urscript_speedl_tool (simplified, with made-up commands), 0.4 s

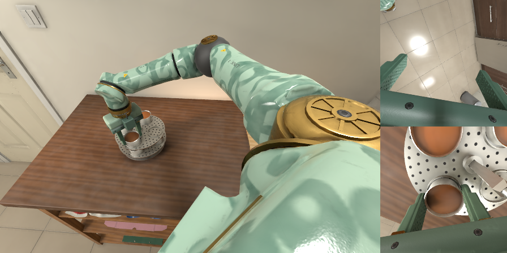R -214 490 424, 2 100 0, 75 -1 66, 54. L -373 282 -64, -13 86 -50, -56 -48 -68, 110. Base. Head -53 46. Camera 609, 0 72 70, 100 0 0

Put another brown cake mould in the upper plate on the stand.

right: speedl(in_tool([0.000, 0.001, 0.002, 0.00, 0.00, 0.00]), a=5)
right: rq_move(103)
left: speedl(in_tool([0.000, 0.000, 0.000, 0.00, 0.00, 0.00]), a=5)
left: rq_move(0)
set_base([0.000, 0.000, 0.000])
set_head([0.00, 0.00])
